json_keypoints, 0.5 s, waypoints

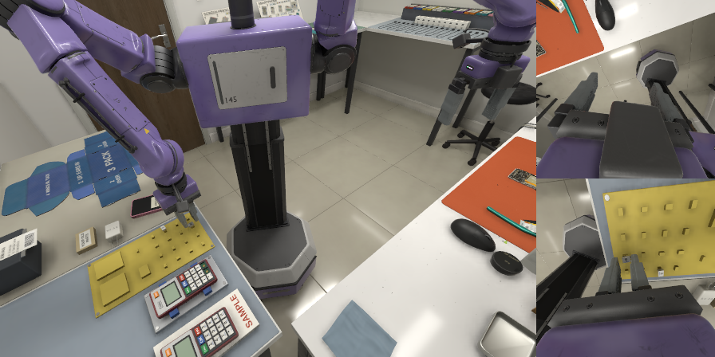R 354 -214 36, 0 0 -100, 57 -82 0, 21. L 350 472 256, 0 0 -100, 0 -100 0, 94. Base. Camera 807 -6 559, -74 3 -67, 11 99 -7
{"right": {"points": [353.8, -214.0, 156.4, 342.5, -197.3, 36.4, 365.6, -230.8, 36.4]}, "left": {"points": [349.9, 471.8, 376.5, 349.7, 414.8, 256.5, 349.8, 528.8, 256.4]}, "base": [0.0, 0.0, 0.000]}

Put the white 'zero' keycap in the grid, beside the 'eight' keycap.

{"right": {"points": [353.3, -214.4, 143.0, 342.0, -197.8, 22.9, 365.1, -231.2, 23.0]}, "left": {"points": [349.0, 471.7, 376.6, 349.0, 414.7, 256.7, 349.0, 528.7, 256.6]}}
